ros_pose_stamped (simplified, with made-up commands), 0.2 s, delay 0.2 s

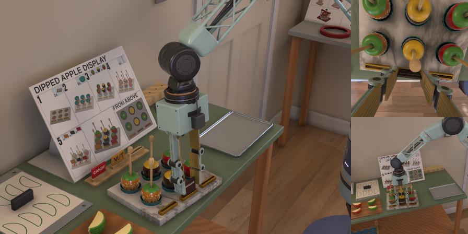R 705 485 69, -11 8 -99, -61 -79 0, 55. Base. Camera 687 1727 918, 4 -88 -47, -100 -6 3
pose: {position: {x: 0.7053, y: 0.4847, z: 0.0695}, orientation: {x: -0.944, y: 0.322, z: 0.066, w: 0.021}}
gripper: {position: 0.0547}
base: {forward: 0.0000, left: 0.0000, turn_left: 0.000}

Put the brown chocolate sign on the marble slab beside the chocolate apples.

pose: {position: {x: 0.7044, y: 0.4846, z: 0.0652}, orientation: {x: -0.946, y: 0.322, z: 0.039, w: 0.013}}
gripper: {position: 0.0399}
base: {forward: -0.0001, left: 0.0000, turn_left: 0.000}
